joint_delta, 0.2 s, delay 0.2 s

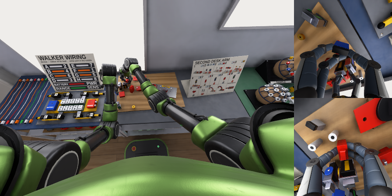R joints -26 45 53 29 -69 133, 677 128 762, 0 0 -100, -34 -94 -1, 15, tips 0 -17 144, 12 15 146, -12 16 146. L joints -6 18 109 -27 -105 -140, 553 210 820, -10 -8 -99, 67 73 -13, 15, tips 0 18 143, 12 -30 146, -12 3 143. Torso joints 475. Base. Camera 100 -4 1463, 49 -4 -87, -8 -100 0

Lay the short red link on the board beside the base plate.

R500500512498489506485t500530484i500474487m500476489 L499506507498488494485t500474487i500540481m500498501 T528 B500500500
